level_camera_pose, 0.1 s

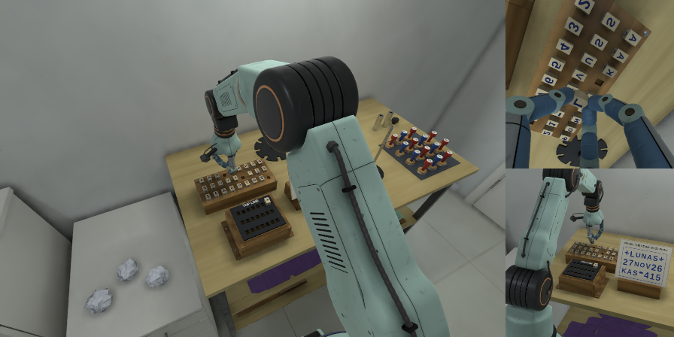R -85 580 565, -4 100 9, -41 -10 91, 12, tips 0 -29 146, 6 3 147, -6 3 147. Base. Camera 705, 0 73 69, 100 0 0
R479645391496600509459490591012t500500500i500500500m500500500 B500500500

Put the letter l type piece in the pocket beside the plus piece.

R486643382496600509459491591008t500508498i488494493m512494493
